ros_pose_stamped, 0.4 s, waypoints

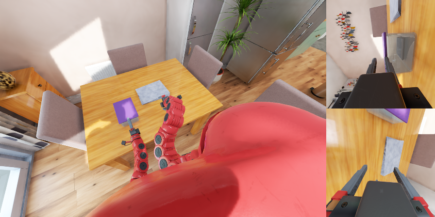R 593 -249 180, 64 0 -76, 76 0 64, 80. L 607 20 112, 100 0 0, 0 0 -100, 24. Camera 147 -33 834, 50 -26 -83, -45 -89 0
right_pose: {position: {x: 0.5933, y: -0.2493, z: 0.1802}, orientation: {x: 0.663, y: 0.665, z: 0.243, w: 0.242}}
right_gripper: {position: 0.0800}
left_pose: {position: {x: 0.6071, y: 0.0202, z: 0.1116}, orientation: {x: -0.499, y: 0.499, z: -0.501, w: 0.500}}
left_gripper: {position: 0.0238}

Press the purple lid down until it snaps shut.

right_pose: {position: {x: 0.5930, y: -0.2491, z: 0.1804}, orientation: {x: 0.663, y: 0.665, z: 0.243, w: 0.242}}
left_pose: {position: {x: 0.6092, y: 0.0203, z: 0.1110}, orientation: {x: -0.500, y: 0.501, z: -0.500, w: 0.499}}
